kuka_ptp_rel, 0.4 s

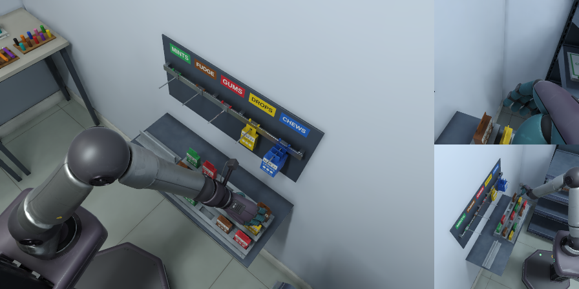R joints 60 39 12 109 52 -24 5, 412 -452 239, 52 -14 -84, -26 -97 0, 68, tips 15 5 124, 21 88 125, 4 88 126, -12 88 122, -28 90 109. Torso joints 793. Base. Camera 6 -471 1144, 52 20 -83, 42 -91 4

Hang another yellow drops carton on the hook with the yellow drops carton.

PTP_REL {A1 3.55, A2 11.59, A3 2.36, A4 -4.03, A5 -11.07, A6 -5.91, A7 6.58}
GRIP(67.9)
